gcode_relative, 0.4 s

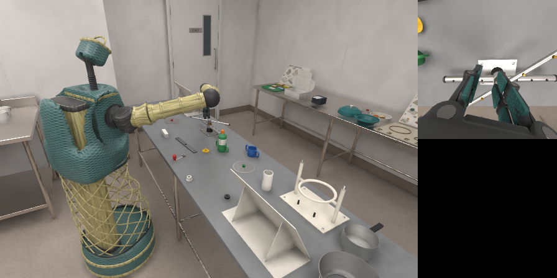R 788 -341 176, 2 -4 -100, 75 66 -1, 32. Base. Camera -820 -1340 930, 76 46 -46, 52 -85 1

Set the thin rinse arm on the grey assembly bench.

G91 G1 X8.7 Y-1.1 Z6.6 A-0.8 B-3.3 C-28.5 S36.9
